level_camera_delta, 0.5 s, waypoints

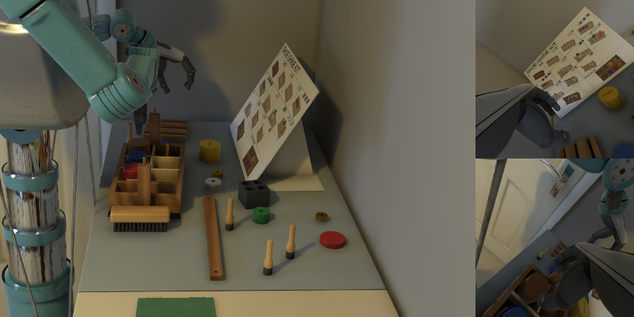R -214 676 1670, 0 100 1, -8 0 100, 56, tips 15 11 124, 24 82 125, 6 81 125. L -134 633 1852, 20 98 8, -95 21 -23, 43, tips 15 -18 125, 24 -76 126, 6 -76 126. Base. Camera 800, 2 41 91, 100 -5 0

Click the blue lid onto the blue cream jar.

R562479396500536500499t500501500i500500500m500500500 L463613450494536523519t500510500i500491500m500491500 B500500500
